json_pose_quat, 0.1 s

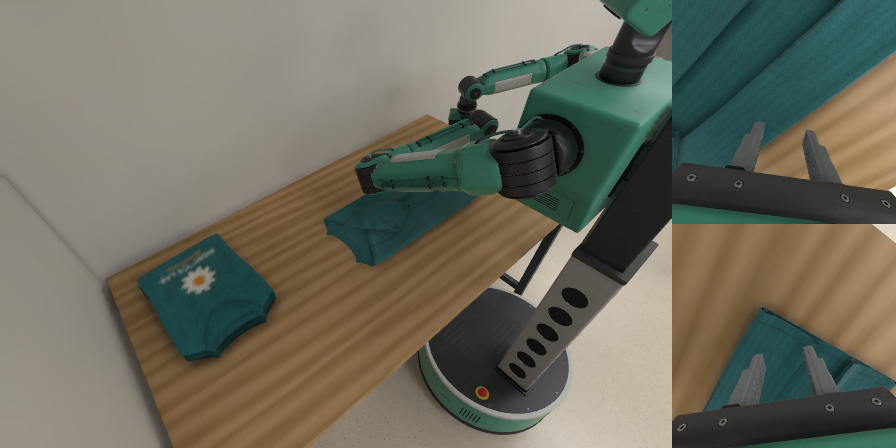R 522 -248 83, -1 0 -100, -77 -64 0, 45. L 340 -44 99, 1 2 -100, -77 -63 -2, 45. Base. Camera -154 871 884, 57 -41 -72, -62 -78 -5
{"right": {"position": [0.522, -0.248, 0.083], "rotation": [0.001, 0.906, -0.422, -0.003], "gripper": 0.045}, "left": {"position": [0.340, -0.044, 0.099], "rotation": [0.010, -0.904, 0.427, -0.001], "gripper": 0.045}, "base": [0.000, 0.000, 0.000]}

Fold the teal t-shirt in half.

{"right": {"position": [0.529, -0.246, 0.077], "rotation": [0.001, 0.938, -0.346, -0.004]}, "left": {"position": [0.343, -0.082, 0.096], "rotation": [0.009, -0.936, 0.351, -0.004]}}
